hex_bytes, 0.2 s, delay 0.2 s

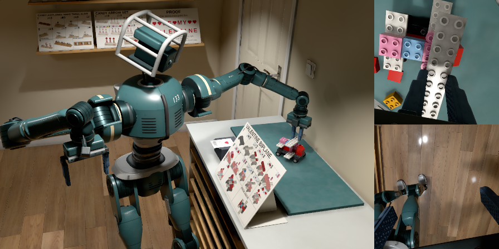R -296 720 1039, 0 100 0, -85 0 -52, 110. L 559 991 1783, 0 100 -1, 74 -1 -67, 25. Base. Camera 1136, 1 46 89, 100 -1 0

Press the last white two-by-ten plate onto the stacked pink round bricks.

8008008008008008000007FF7F786B800800800DE7800800800
